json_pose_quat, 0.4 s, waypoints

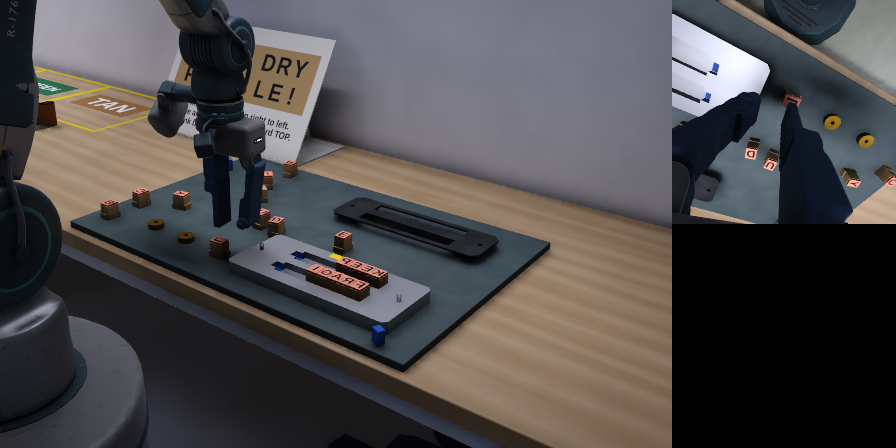R 416 67 74, -1 -1 -100, -22 98 -1, 28. Base. Camera -260 -699 523, 70 58 -41, 64 -77 1
{"arm": {"position": [0.416, 0.067, 0.074], "rotation": [0.005, 0.111, -0.994, 0.004], "gripper": 0.028}, "base": [0.000, 0.000, 0.000]}

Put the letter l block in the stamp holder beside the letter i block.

{"arm": {"position": [0.413, 0.086, 0.062], "rotation": [0.005, 0.069, -0.998, -0.002]}}
